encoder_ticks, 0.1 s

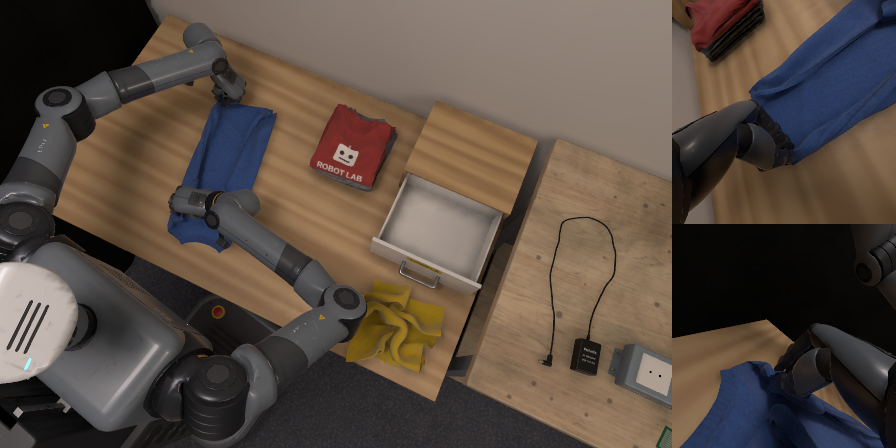R joints 52 27 -80 106 97 -29 -48, 313 207 47, -16 43 -89, -31 83 46, 0, tips 16 36 123, 24 52 125, 6 51 126, -13 48 121. L joints 58 52 -65 64 89 -70 -50, 632 335 38, -16 41 -90, -30 85 44, 0, tips 15 -36 125, 24 -50 125, 6 -51 126, -13 -47 121. Torso joints 633. Base. Camera 221 -353 1196, 25 18 -95, 58 -81 0
2636,2350,1143,3253,3148,1720,1499,0,16,36,123,24,52,125,6,51,126,-13,48,121,2710,2636,1312,2775,3065,1248,1480,0,15,-36,125,24,-50,125,6,-51,126,-13,-47,121,633,0,0,2048

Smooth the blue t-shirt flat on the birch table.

2599,2354,1170,3236,3206,1704,1412,0,20,65,111,23,36,117,6,40,120,-12,48,121,2717,2618,1297,2766,3043,1246,1495,0,21,-69,110,22,-33,117,6,-39,120,-12,-47,121,633,0,0,2048
